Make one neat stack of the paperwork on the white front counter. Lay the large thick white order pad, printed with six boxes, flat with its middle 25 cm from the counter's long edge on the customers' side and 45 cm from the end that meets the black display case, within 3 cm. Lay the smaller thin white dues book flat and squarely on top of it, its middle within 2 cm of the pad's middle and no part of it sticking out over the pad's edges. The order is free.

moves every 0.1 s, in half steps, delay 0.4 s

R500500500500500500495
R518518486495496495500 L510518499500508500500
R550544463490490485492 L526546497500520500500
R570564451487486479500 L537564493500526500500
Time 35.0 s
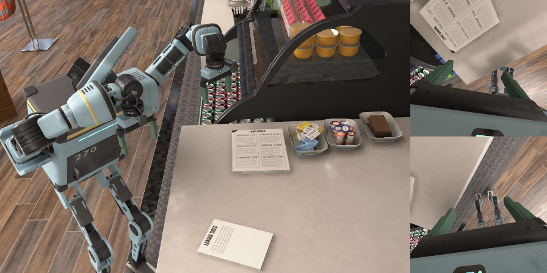C534 R428693533500600500426500433110e360656500 L495693604500600500426500433110e469655674

R576568446485486478494e517532488 L541568493500528500500
R574566446483486478500e515532490 L539568493500528500500
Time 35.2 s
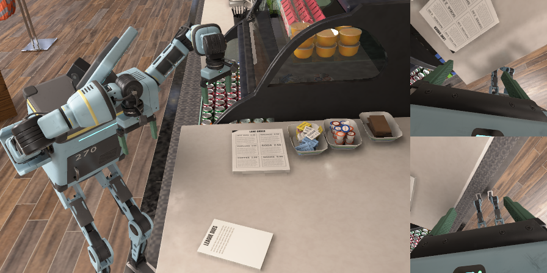C534 R428694533501600499426500433105e360656500 L495693604500600500425500433110e469655674

R572564446483484478495e517536490 L538566495500528500500
R574564446485484478500e517540490 L540566495500528500500
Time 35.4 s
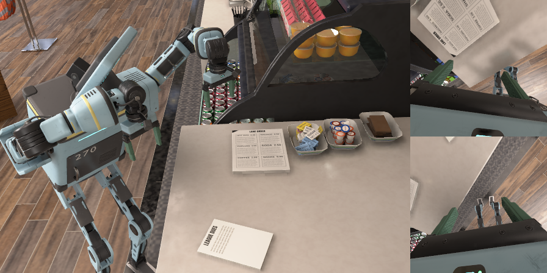C534 R434700528507600495429502430100e361658499 L499699604500600500420500440110e471657674

R574564446485486478495e515540490 L539568493498530498500
R574566448485486478500e519546491 L539568493498530498500
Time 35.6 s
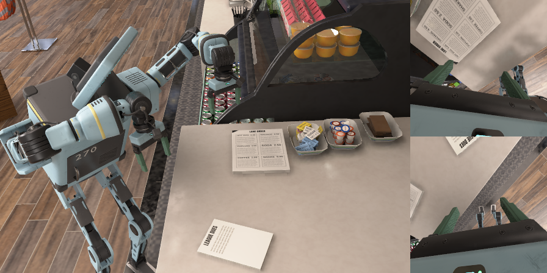C534 R443707522515598490433503426094e363662498 L503706603500600501414500449110e473661673

R574564448483484476495e519546493 L539566493500528500500
R574564448483484476500e520548495 L539568493500528500500
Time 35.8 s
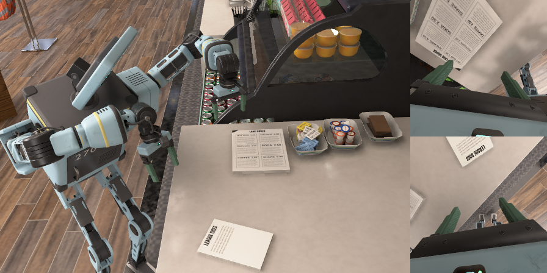C534 R450714517523596486438503422089e365666497 L507714602499600501409500459110e476664672

R574564448485486476494e522554497 L537568493500528498500
R574562448485486478500e523552503 L537564493498528498500
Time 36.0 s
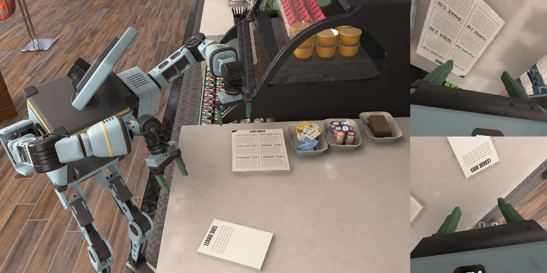C534 R458721511532593482442504419084e367670496 L511721601500600500405500470110e478667671

R572562448485484478497 L537562493498528500500
R569558453485486478500 L537556493500522500500
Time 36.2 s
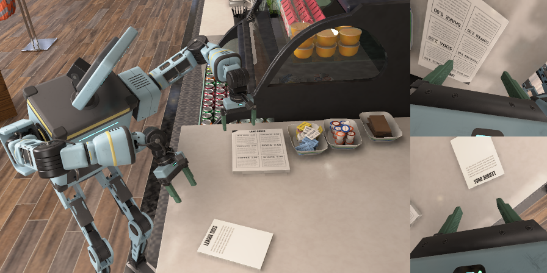C534 R466728505540589478447503415079e369675495 L516729601499600501402500480110e480669669

R559558458488490481500 L533550494500514498500
R552550465493494489500 L532542496
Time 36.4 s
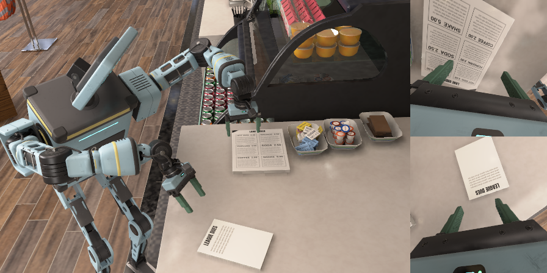C534 R474735500549584476452503412073e372681495 L520736600500600500400500491110e482671667

R543546470497496494500 L532538498
R528532480 L524526497500500500500
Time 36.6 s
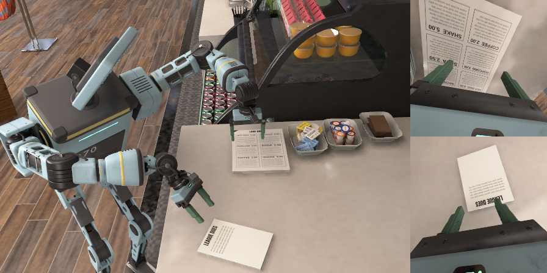C534 R484743493558577474458501409070e376691497 L525744599499600500400499502110e485674663

R511514491
R502500498 L500500500
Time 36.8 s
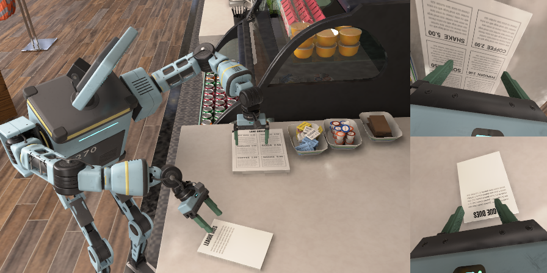C534 R488748490561574473460500408070e377694497 L527748599500600500400500505110e485675662

hold
hold
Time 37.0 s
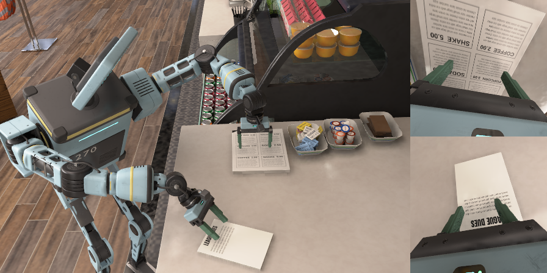C534 R492752487563574474462500408070e381700501 L531752599500600500400500505110e487676659

R500504500 L502504500
R500510500 L500510500
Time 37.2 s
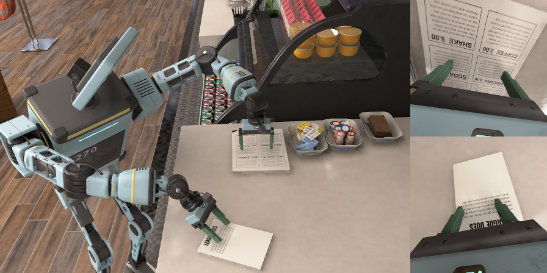C534 R493753486563573474462500408070e382702502 L531752598500600500400500505110e487677658

R500514500 L500512500
R500514500 L500514500
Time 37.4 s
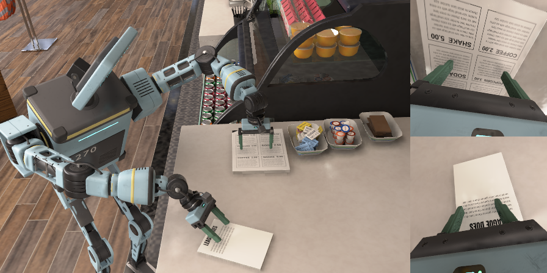C534 R493753486563573474462500408070e382702502 L531752599500600500400500505110e487677658

R500512500 L500514500
R500516500 L500514500
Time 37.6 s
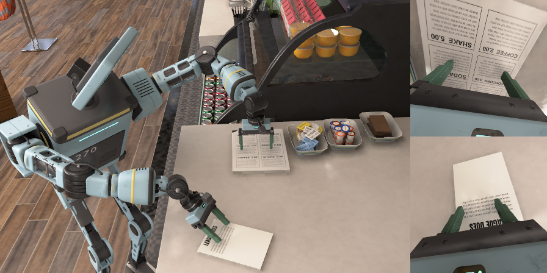C534 R493754486563573474462500408070e382702502 L531753599500600500400500505110e487677658

L502514500
L502514500
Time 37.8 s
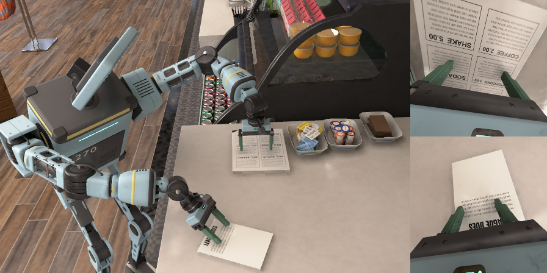C534 R493755486563573474461500408070e382703502 L531755599500600500400500505110e487678658

R500518500 L502518500
hold
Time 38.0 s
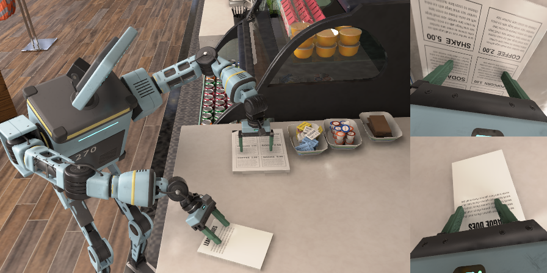C534 R493755486564573474462500408070e382703502 L531756599500600500400500505110e487678658

hold
R500522500 L502522500
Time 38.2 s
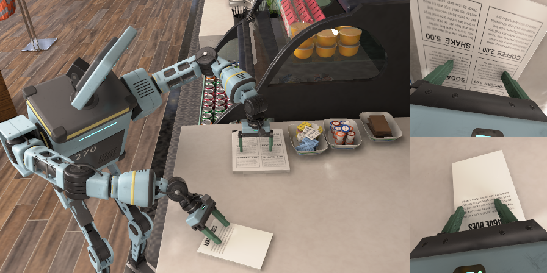C534 R493755486564572474462500408070e382703502 L531756599500600500400500505110e488678657

R500524500501502504500 L502524500
R490526503503506506500 L499526494
R479526509503510510500 L494526487
R462526517506516515500 L486526472
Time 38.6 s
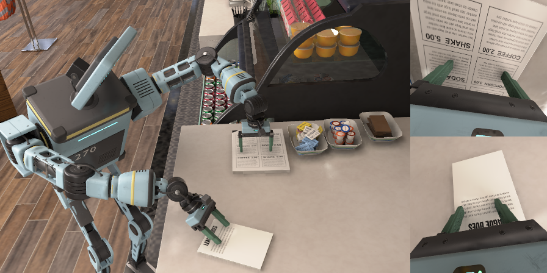C534 R493755486564572473461500408070e382703502 L531756599500600500400500505110e488678657

R447526525508522517500 L481526460
R438526532510526519500e488476487 L478526456
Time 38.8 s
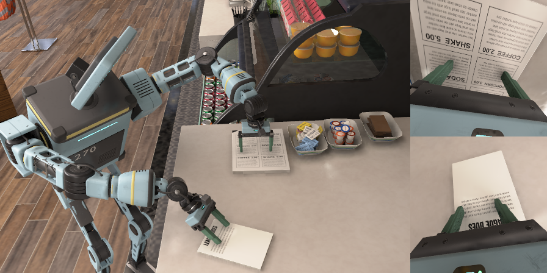C534 R493755486564572473461500408070e382704502 L531756599500600500400500505110e488678657

R436526538513528521500e491476493 L475526449
R441528540515530522500e500486502 L473526445
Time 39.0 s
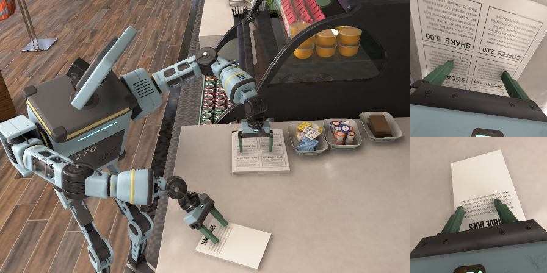C534 R489755488560574470455500411070e380701500 L530756596500600501400500506110e488677655

R443528542515532520500e503488506 L473526447
R447528545517532520500 L473526447
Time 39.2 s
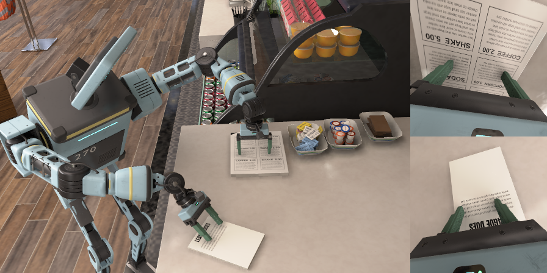C534 R483755491554577467447500415070e379698498 L528756592500600501400500505110e488676652

R450528547518530518500 L473526447
R454528548518530518500 L473526447
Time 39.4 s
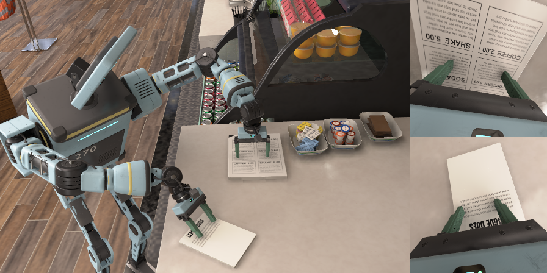C534 R478755494548580465441500419070e378696498 L526756588500600501400500505110e488676650

R458526550518532518500 L473526447
R464526551520532516500 L473526447
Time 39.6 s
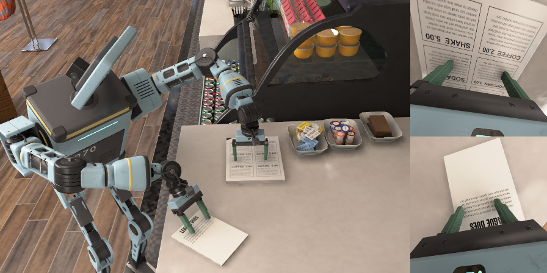C534 R472755499540584463432500426070e378694498 L524756583500600501400500505110e488675646

R468526550520530514500e514508514 L473526447
R472526550522530513500e514510514 L473526447
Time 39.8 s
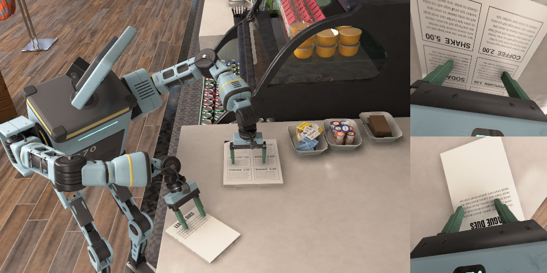C534 R467756503532588464425500434070e378693499 L521756578500600501400500505110e488674642

R476526551522530511500e512514513 L473526447e501512462
R480526551521530509500e512518513 L473526447e505524463
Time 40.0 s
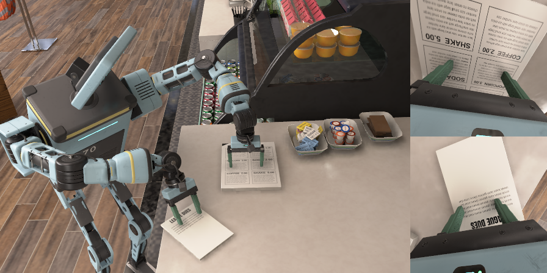C534 R463756508524591466418500443070e379692500 L518756573500600501400500505110e488673638

R487526552521530509500e512520513 L473526447e506526465
R491526552523532507500e512522513 L473526447e504528469
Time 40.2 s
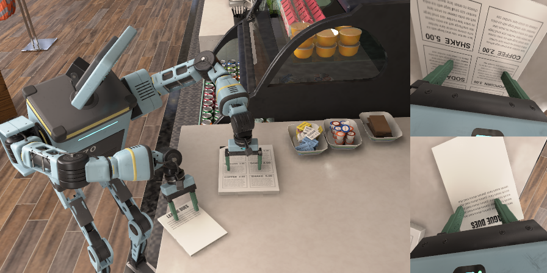C534 R460756514515594470411500455070e381692502 L515756567500600501400500505110e488673632

R493526553523532505500 L473526447e504530467
R496526551521530505500 L473526447498500502500e504532465
